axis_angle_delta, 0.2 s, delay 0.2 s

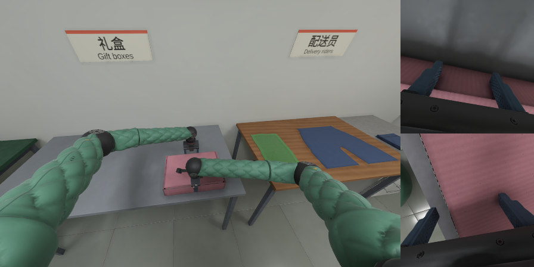R 607 -11 88, 24 1 -97, 97 4 24, 100. L 858 2 52, 0 0 -100, 4 -100 0, 80. Base. Camera 152 -8 819, 78 -6 -63, -8 -100 0

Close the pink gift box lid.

right position: -0.1 0.0 -0.8; rotation: 0.10 0.99 0.00 1.4; gripper: 10.0
base: 0.0 0.0 0.0
